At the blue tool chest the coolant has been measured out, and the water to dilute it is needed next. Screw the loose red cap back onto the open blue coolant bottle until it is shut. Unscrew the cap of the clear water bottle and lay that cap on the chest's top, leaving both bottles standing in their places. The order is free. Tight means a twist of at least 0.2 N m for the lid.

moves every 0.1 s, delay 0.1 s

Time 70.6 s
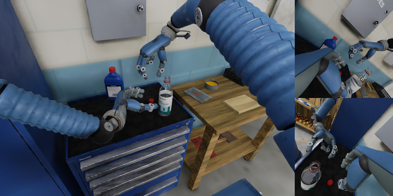C535 R510596449500600500403500477055t526534698i541615700m511614700r482565606e549508358 L500612403580531552555500416104t526490698i542361700m511360700r482436606e395526300

hold
hold
hold
hold
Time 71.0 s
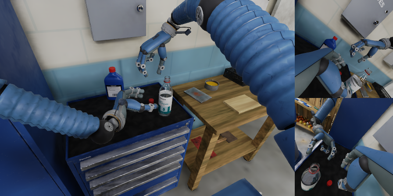C535 R510593448500600500403500477055t526534698i541615700m511614700r482565606e549507357 L500612403580531552555500416104t526490698i542361700m511360700r482436606e395526300

hold
hold
R499498497
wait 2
R499498496
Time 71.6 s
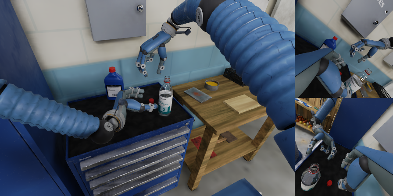C535 R510593449500600500403500477055t526534698i541615700m511614700r482565606e549507358 L500612403580531552555500416104t526490698i542361700m511360700r482436606e395526300

hold
hold
R499498496
hold
hold
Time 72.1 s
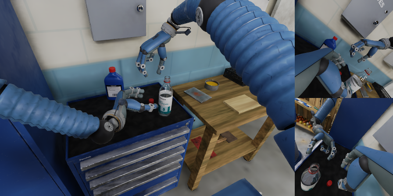C535 R509593449500600500403500477055t526534698i541615700m511614700r482565606e549507358 L500612403580531552555500416104t526490698i542361700m511360700r482436606e395526300

hold
hold
hold
hold
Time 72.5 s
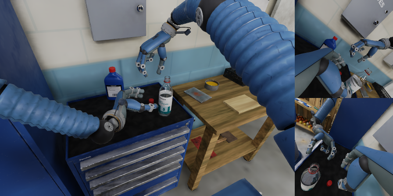C535 R509593449500600500403500477055t526534698i541615700m511614700r482565606e549507358 L500612403580531552555500416104t526490698i542361700m511360700r482436606e395526300

hold
hold
hold
hold
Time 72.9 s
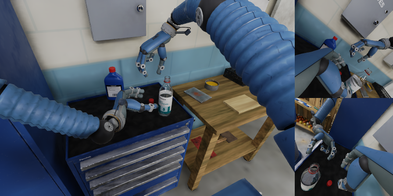C535 R509593449500600500403500477055t526534698i541615700m511614700r482565606e549507358 L500612403580531552555500416104t526490698i542361700m511360700r482436606e395526300

done
